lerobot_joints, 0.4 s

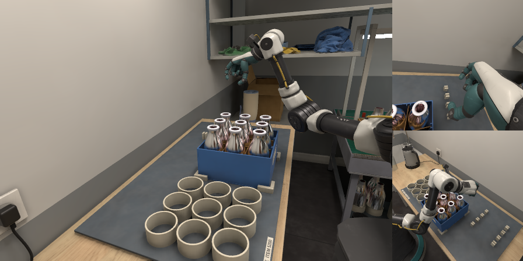R joints 71 62 88 43 -105 30, 464 -611 1236, 34 11 -94, 74 -65 19, 39, tips 15 10 116, 15 85 116, 7 43 75, -10 40 66, -21 39 59. Torso joints 273. Base. Camera 408 422 1409, 20 -91 -36, -98 -20 -5
{"j1.pos": 71.2, "j2.pos": 62.2, "j3.pos": 87.7, "j4.pos": 43.1, "j5.pos": -104.7, "j6.pos": 30.4, "grip.pos": 41, "thumb_x.pos": 15.4, "thumb_y.pos": 9.6, "thumb_z.pos": 115.9, "index_x.pos": 15.2, "index_y.pos": 84.6, "index_z.pos": 116.3, "middle_x.pos": 6.5, "middle_y.pos": 43.1, "middle_z.pos": 74.6, "ring_x.pos": -9.6, "ring_y.pos": 40.4, "ring_z.pos": 66.2, "little_x.pos": -21.3, "little_y.pos": 38.7, "little_z.pos": 59.4, "t1.pos": 273.1, "forward.pos": 0.0, "left.pos": 0.0, "turn_left.pos": 0.0}

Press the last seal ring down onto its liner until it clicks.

{"done": true}
